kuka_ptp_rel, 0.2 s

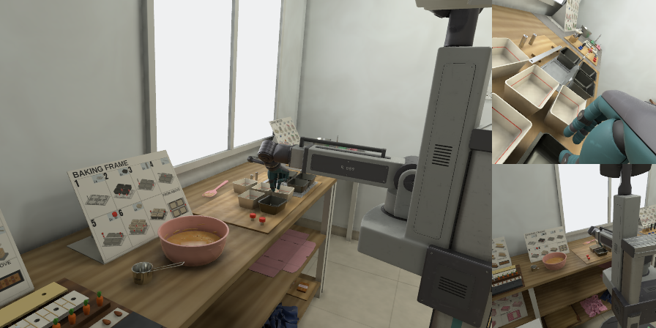R joints -18 92 32 -43 -94 92, 583 32 104, 3 -10 -99, 23 -97 11, 16, tips 15 32 122, 24 63 123, 6 63 123, -8 32 78, -18 32 70. Torso joints 596. Base. Camera -259 1168 570, 65 -72 -25, -74 -68 4

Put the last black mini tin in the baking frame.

PTP_REL {A1 -5.33, A2 -0.41, A3 5.5, A4 -0.63, A5 -3.77, A6 5.01}
GRIP(16.3)
